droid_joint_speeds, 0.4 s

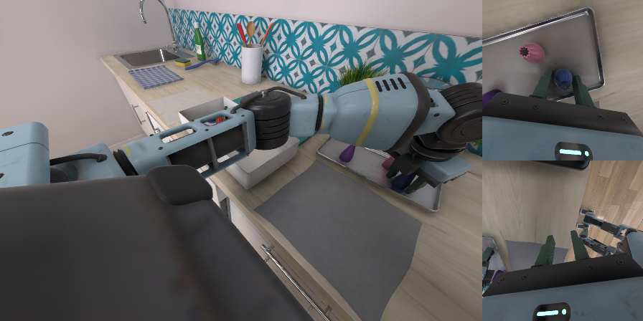R joints 156 52 -92 124 -58 99 -37, 371 -212 1058, 0 -1 -100, -93 -37 0, 32. L joints 120 4 -79 61 74 -85 31, 657 -16 920, 27 -12 -96, -42 -91 0, 41. Torso joints 347. Base. Head 49 46. Camera 187 61 1249, 45 53 -72, 76 -65 0

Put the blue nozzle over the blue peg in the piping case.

[0.00, 0.00, 0.00, 0.00, 0.00, 0.00, 0.00, 0.71, 0.01, 0.00, 0.00, 0.00, 0.00, -0.01, 0.00, 0.76, 0.000, 0.000, 0.000, 0.000, 0.00, 0.00]
